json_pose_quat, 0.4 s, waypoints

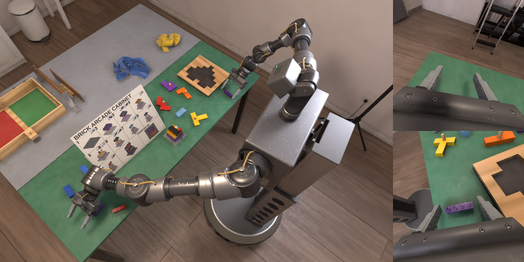R 416 -353 26, 20 68 -71, 96 -29 0, 84. L 604 694 80, 1 84 -54, 100 -1 0, 73. Base. Camera 67 609 1297, 25 -43 -87, -84 -55 3
{"right": {"position": [0.416, -0.353, 0.026], "rotation": [0.229, -0.743, -0.550, -0.305], "gripper": 0.084}, "left": {"position": [0.604, 0.694, 0.080], "rotation": [0.336, -0.625, -0.618, -0.338], "gripper": 0.073}, "base": [0.000, 0.000, 0.000]}

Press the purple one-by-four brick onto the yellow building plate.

{"right": {"gripper": 0.044}}
